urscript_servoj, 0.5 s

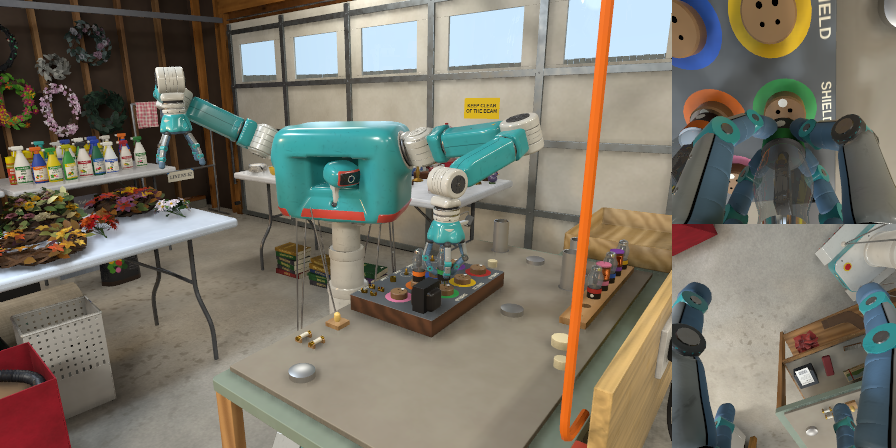R joints 116 76 -89 97 -61 98 134, 438 -310 364, 0 0 -100, 0 100 0, 126, tips 0 -73 123, 72 0 123, 0 72 123, -72 0 123. L joints 75 88 -83 109 -85 73 144, 416 417 113, 1 0 -100, -30 96 0, 23, tips 0 16 121, 16 0 121, 0 -21 121, -20 0 122. Torso joints 428. Base. Camera 1529 613 546, -89 -38 -27, -38 92 -4
servoj([2.0299, 1.3261, -1.5566, 1.6843, -1.0660, 1.7142, 2.3403]) # right
rq_move(0) # right
set_thumb([0.000, -0.073, 0.123]) # right
set_index([0.072, 0.000, 0.123]) # right
set_middle([0.000, 0.072, 0.123]) # right
set_ring([-0.072, 0.000, 0.123]) # right
servoj([1.3044, 1.5281, -1.4472, 1.9098, -1.4793, 1.2664, 2.5159]) # left
rq_move(208) # left
set_thumb([0.000, 0.016, 0.121]) # left
set_index([0.016, 0.000, 0.121]) # left
set_middle([0.000, -0.021, 0.121]) # left
set_ring([-0.020, 0.000, 0.122]) # left
set_torso([0.428])
set_base([0.000, 0.000, 0.0000])

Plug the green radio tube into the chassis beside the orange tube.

servoj([1.2877, 1.5553, -1.4446, 1.9274, -1.4823, 1.2299, 2.4958]) # left
rq_move(238) # left
set_thumb([0.000, -0.014, 0.097]) # left
set_index([-0.025, -0.002, 0.082]) # left
set_middle([-0.001, 0.022, 0.080]) # left
set_ring([0.024, -0.002, 0.079]) # left
set_base([0.000, 0.000, 0.0001])
